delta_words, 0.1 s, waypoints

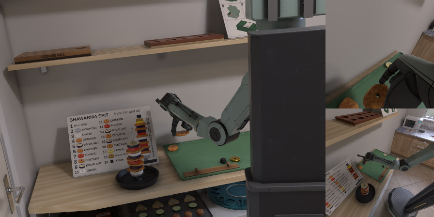R 42 617 1696, -18 93 32, 84 -3 55, 45, tips 20 12 148, 20 100 150, 8 53 77, -13 51 68. Base. Camera 1617, -3 28 96, 100 9 0

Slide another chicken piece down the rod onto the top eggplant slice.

R left 40 up 45 near 49 ccw 10 close 14t500507500i500494500m500500500r500500500 B499500500
